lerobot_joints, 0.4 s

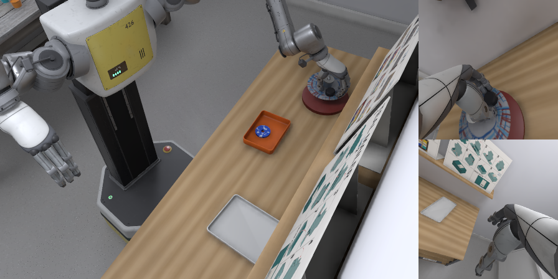R joints 58 116 -28 110 -71 77 -157, 443 -409 496, 0 0 -100, 100 0 0, 104, tips 9 -10 133, 25 112 135, 7 113 135, -11 113 131. L joints 29 82 -50 111 38 -55 75, 607 508 93, 0 0 -100, -93 -37 0, 44, tips 14 -21 135, 25 -81 136, 6 -81 136, -11 -82 132. Torso joints 729. Base. Camera 1070 -522 1187, -46 41 -78, 73 68 -7
{"right_j1.pos": 58.4, "right_j2.pos": 116.0, "right_j3.pos": -28.2, "right_j4.pos": 109.7, "right_j5.pos": -71.2, "right_j6.pos": 76.5, "right_j7.pos": -156.7, "right_grip.pos": 100, "right_thumb_x.pos": 8.8, "right_thumb_y.pos": -10.0, "right_thumb_z.pos": 133.1, "right_index_x.pos": 24.9, "right_index_y.pos": 112.2, "right_index_z.pos": 134.9, "right_middle_x.pos": 6.5, "right_middle_y.pos": 112.7, "right_middle_z.pos": 135.3, "right_ring_x.pos": -11.4, "right_ring_y.pos": 113.1, "right_ring_z.pos": 131.3, "left_j1.pos": 28.9, "left_j2.pos": 82.2, "left_j3.pos": -50.2, "left_j4.pos": 110.6, "left_j5.pos": 38.4, "left_j6.pos": -55.1, "left_j7.pos": 75.5, "left_grip.pos": 42, "left_thumb_x.pos": 13.6, "left_thumb_y.pos": -20.7, "left_thumb_z.pos": 134.6, "left_index_x.pos": 25.0, "left_index_y.pos": -80.7, "left_index_z.pos": 135.8, "left_middle_x.pos": 6.4, "left_middle_y.pos": -80.6, "left_middle_z.pos": 135.6, "left_ring_x.pos": -10.9, "left_ring_y.pos": -81.6, "left_ring_z.pos": 131.5, "t1.pos": 729.1, "forward.pos": 0.0, "left.pos": 0.0, "turn_left.pos": 0.0}

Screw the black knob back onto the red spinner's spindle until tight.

{"right_j1.pos": 58.4, "right_j2.pos": 115.9, "right_j3.pos": -28.1, "right_j4.pos": 109.6, "right_j5.pos": -71.3, "right_j6.pos": 76.7, "right_j7.pos": -156.6, "right_grip.pos": 100, "right_thumb_x.pos": 8.8, "right_thumb_y.pos": -9.9, "right_thumb_z.pos": 133.1, "right_index_x.pos": 24.9, "right_index_y.pos": 112.2, "right_index_z.pos": 134.9, "right_middle_x.pos": 6.5, "right_middle_y.pos": 112.7, "right_middle_z.pos": 135.4, "right_ring_x.pos": -11.4, "right_ring_y.pos": 113.0, "right_ring_z.pos": 131.4, "left_j1.pos": 28.8, "left_j2.pos": 82.1, "left_j3.pos": -50.2, "left_j4.pos": 110.6, "left_j5.pos": 38.2, "left_j6.pos": -55.1, "left_j7.pos": 75.6, "left_grip.pos": 34, "left_thumb_x.pos": 14.6, "left_thumb_y.pos": -26.7, "left_thumb_z.pos": 134.4, "left_index_x.pos": 25.0, "left_index_y.pos": -74.7, "left_index_z.pos": 135.7, "left_middle_x.pos": 6.5, "left_middle_y.pos": -74.6, "left_middle_z.pos": 135.6, "left_ring_x.pos": -10.9, "left_ring_y.pos": -75.6, "left_ring_z.pos": 131.5, "t1.pos": 728.9, "forward.pos": 0.1, "left.pos": 0.0, "turn_left.pos": 0.0}
